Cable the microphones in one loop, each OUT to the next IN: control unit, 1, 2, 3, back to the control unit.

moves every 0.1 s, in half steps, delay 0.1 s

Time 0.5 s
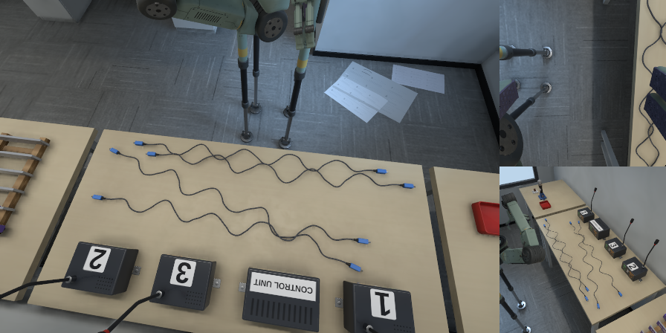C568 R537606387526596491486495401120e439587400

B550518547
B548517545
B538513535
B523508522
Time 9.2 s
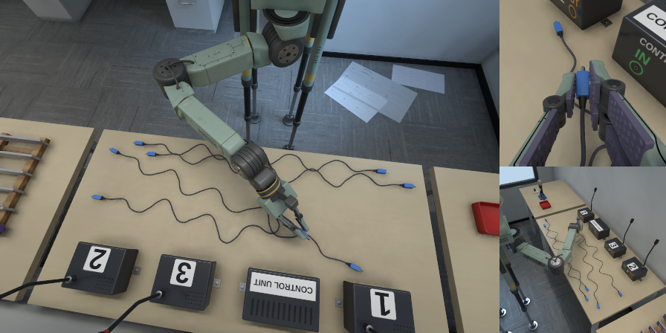C568 R528660267555559440426500433013e439631372

R391510512500536500500
R389512511500536500500
R393516511500534500500
R393518511501534502500
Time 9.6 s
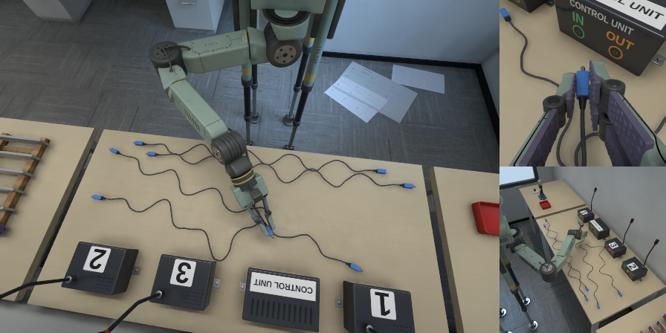C568 R505662269538559428411500453013e434629388

R395524510501534502500
R399526509500536500500
R407528506500536500500
R416528505500536500500
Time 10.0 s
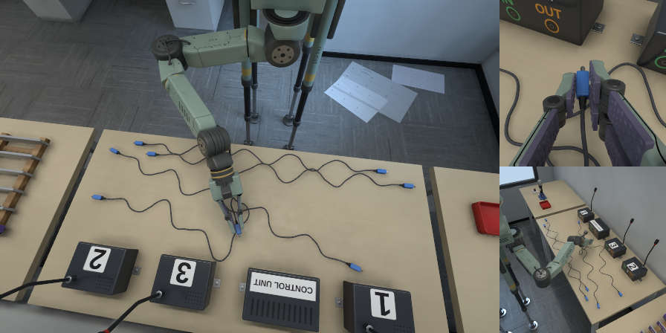C568 R484667272519559421403500477013e433633400

R426528498500536500500
R435526491500536500500
R449520482501536502500
R461516476501534502500
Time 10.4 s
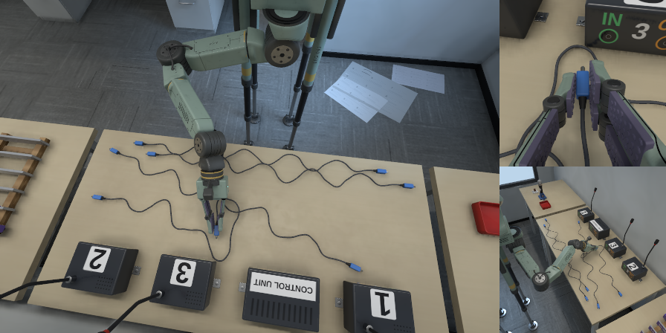C568 R469673271499559419400501502013e433641403

R479510473500520500500
R490508475
R497504485
hold
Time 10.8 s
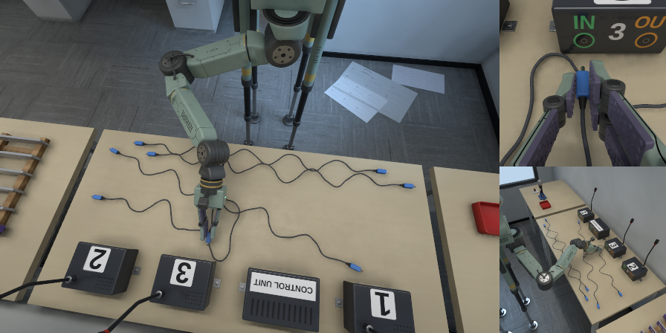C568 R464675266489559420401500514013e435645397

R502500499
hold
R501498497
R498498487499502503500
R496496473
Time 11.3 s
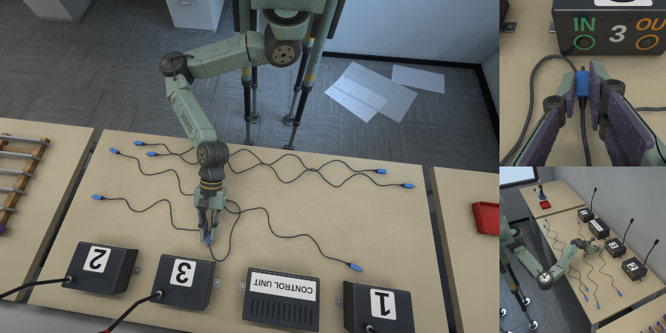C568 R464675265489559420401500514013e435646397

R496498469e504492471
R495498472500502500500e503490473
R496500476
R498500480
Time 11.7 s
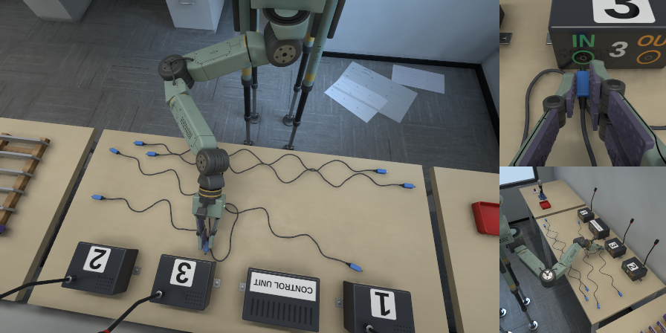C568 R463674259487559420401499516013e435644391

R497500485
R498500487
R498500487
R498500487
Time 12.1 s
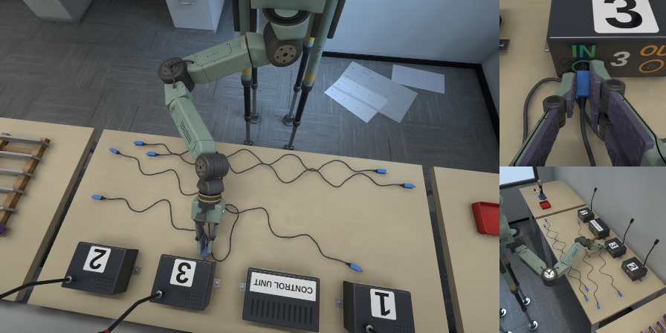C568 R463674256487559420401499516013e436644388

R499500484
R497502482496498501500
R498502480
R498504480496500501500
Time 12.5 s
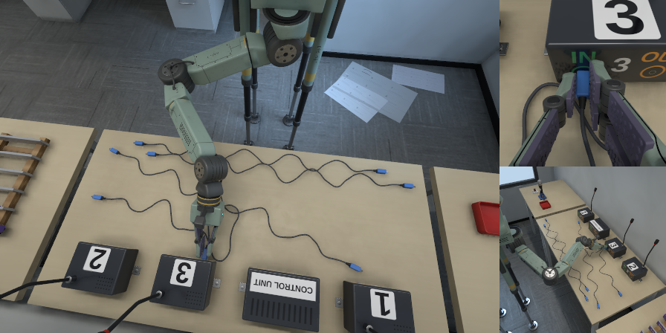C568 R463674254487559420401499515013e436644386

hold
R498504480
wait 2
R499504491
R501502502497500499500
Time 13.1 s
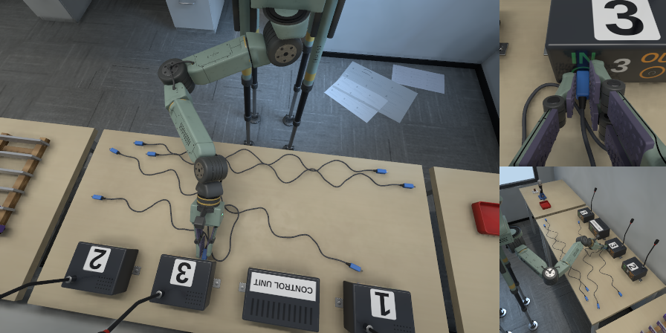C568 R463674254487560421401499516013e436644386

R502502503
hold
hold
R503500501502500499513
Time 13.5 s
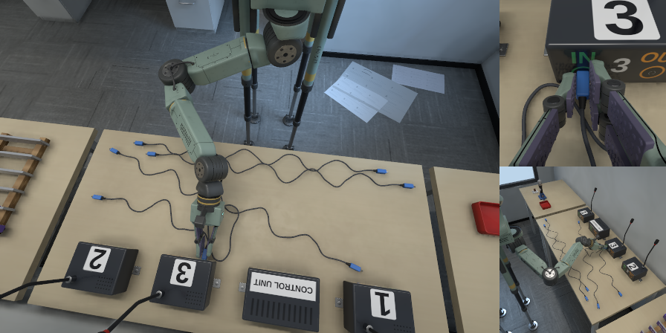C568 R463674254487559420401499516013e436645387

hold
hold
hold
R498502501
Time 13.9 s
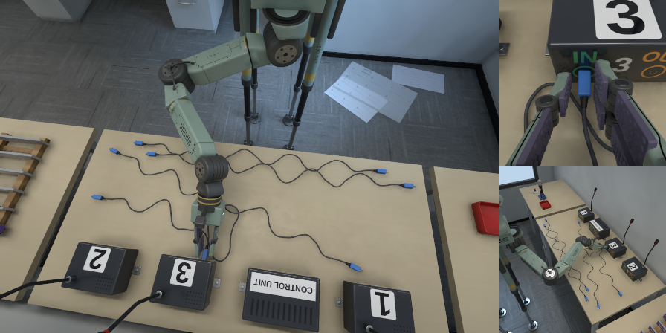C568 R463674254487559420401499516026e436644386

hold
R499488506
R499466516e491474516
R488448528498508501500
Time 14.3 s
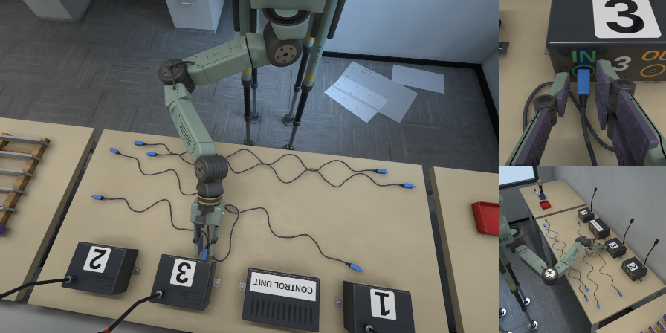C568 R463674255487559420401500516026e436644387

R471446539500522500500
R454454546502534499500
R439466549501540497500
R432478549500542500500
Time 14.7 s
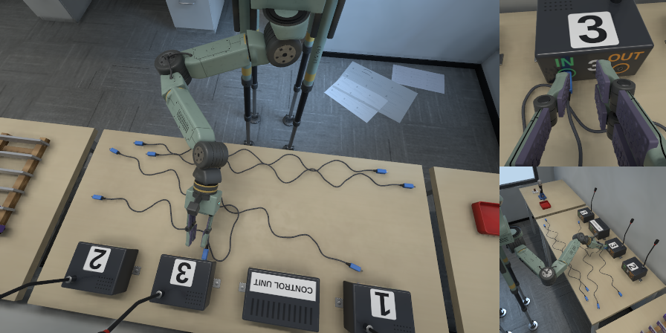C568 R458664262477559423404500529026e434638391

R428488547500540500500
R425492547502542499500e495488518
R425494547502540499500
R424496548502542499500
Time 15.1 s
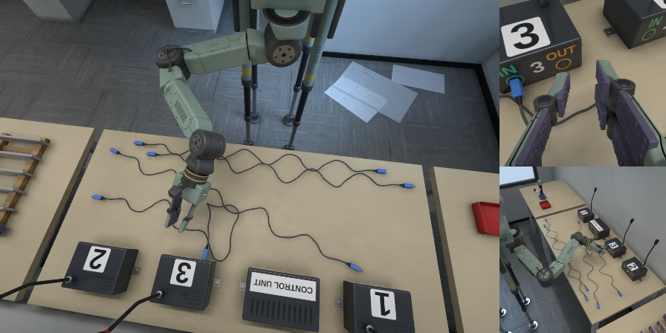C568 R443660272456559433416501555026e434637395

R424498545502540499500
R424500545500542500500
R425502547500540500500
R429504552502540499500
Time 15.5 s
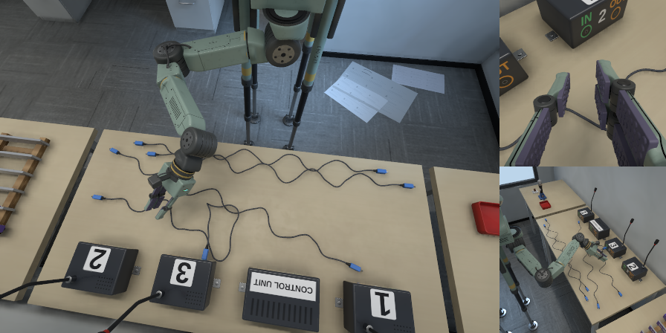C568 R427659282439560448436501577026e433636398

R434506556502540499500
R437508560502542499500e498494508
R441512563502542499500e496472512
R445514568500540500500e496450515
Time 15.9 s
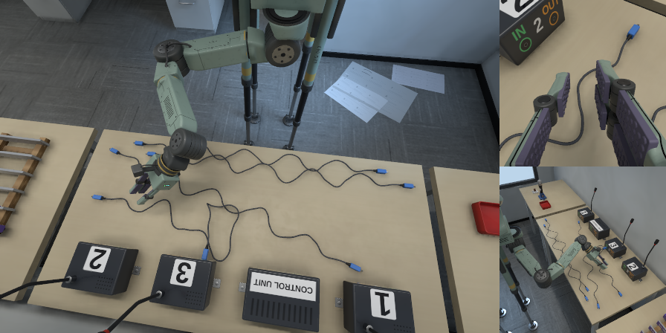C568 R413661294428561468460501592026e433636399

R450514569500540500500e497442517
R452516572502540499500e500438514
R458516573502540499500e502438510
R460522576502540499500e505444507
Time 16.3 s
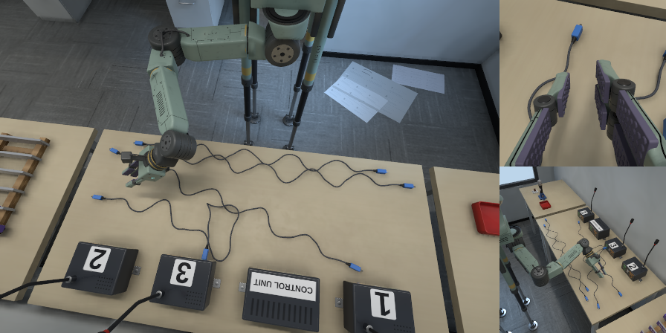C568 R403663308422561489487501599026e433625403

R462516575502542499500e503454505
R467518572501540497500e504464499
R471520564501540497500e504474492
R474514554502540499500e506472484
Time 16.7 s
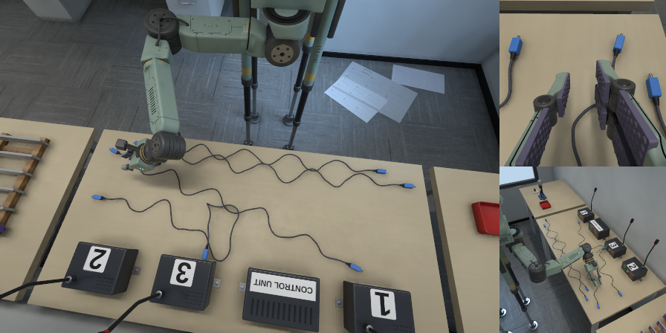C568 R395668323423562513517501599026e433615404

R479510546502540499500e506474477
R486508532502532499500e504486481
R494504516
hold
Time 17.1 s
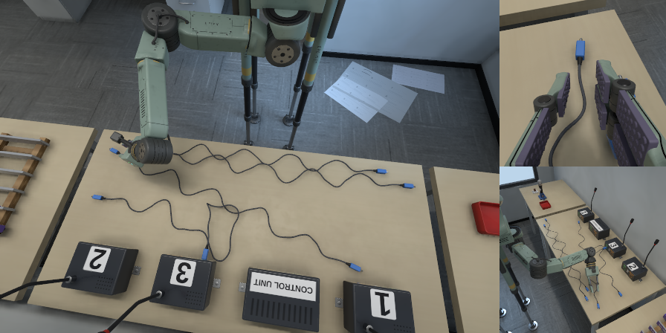C568 R390670333429563533542500591026e434611401

hold
hold
R475504505
R449508514
